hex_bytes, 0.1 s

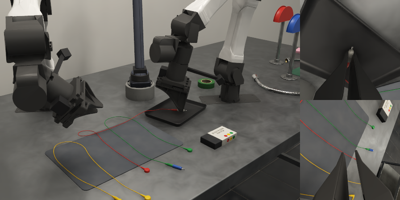R -125 332 721, 67 69 26, 73 -69 -4, 16. L 99 444 951, -20 98 5, -19 1 -98, 7. Camera 461, 0 40 92, 100 0 0

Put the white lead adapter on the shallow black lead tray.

800800800800800800C7C7FF7F67F88038097EEC69
